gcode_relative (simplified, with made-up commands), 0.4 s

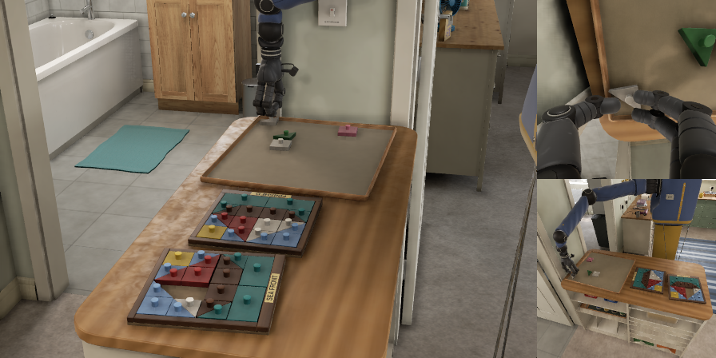R 772 -837 39, 1 0 -100, 27 96 0, 17, tips 0 -20 158, 15 19 160, -15 19 160. Base. Camera 439 1244 777, 15 -90 -42, -99 -16 -2

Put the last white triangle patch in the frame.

G91 G1 X0.8 Y0.1 Z-19.0 A0.0 B0.0 C0.0 S4.9
M100 (thumb) 0.0 2.8 0.0
M100 (index) 0.0 -5.6 0.0
M100 (middle) 0.0 -5.6 0.0
